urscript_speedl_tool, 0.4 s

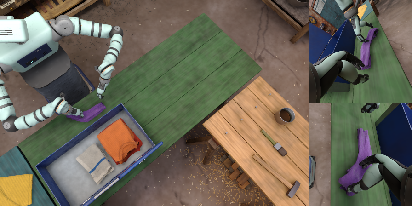R -470 1435 395, -38 92 6, 91 39 -15, 65, tips 13 0 105, 17 78 105, 3 78 105. L -295 1393 515, 0 100 0, 38 0 93, 24, tips 13 -21 104, 18 -58 106, 3 -58 105. Base. Camera 1470, 2 95 31, 100 -2 0

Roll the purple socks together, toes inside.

speedl(in_tool([0.001, 0.004, 0.005, 0.01, 0.00, 0.00]), a=5) # right
rq_move(47) # right
set_thumb([0.000, 0.000, 0.000]) # right
set_index([0.000, 0.000, 0.000]) # right
set_middle([0.000, 0.000, 0.000]) # right
speedl(in_tool([0.000, 0.000, 0.000, 0.00, 0.00, 0.00]), a=5) # left
rq_move(179) # left
set_thumb([0.000, 0.000, 0.000]) # left
set_index([0.000, 0.000, 0.000]) # left
set_middle([0.000, 0.000, 0.000]) # left
set_base([0.000, 0.000, 0.000])
